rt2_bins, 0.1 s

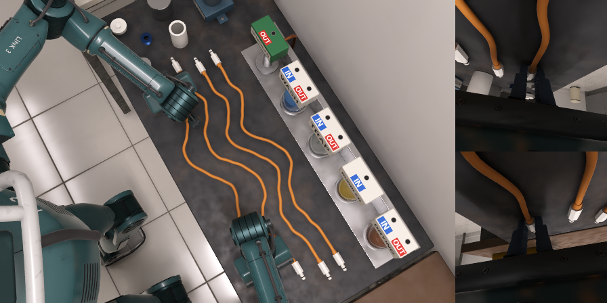R 385 -229 16, -1 -57 -82, 100 -1 0, 13. L 394 304 16, 0 59 -81, -100 1 0, 13. Base. Camera 320 -148 1140, 11 20 -97, 87 -50 0

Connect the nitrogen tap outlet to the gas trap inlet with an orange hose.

0 128 128 128 128 128 128 255 128 128 128 128 128 128 255 128 128 128
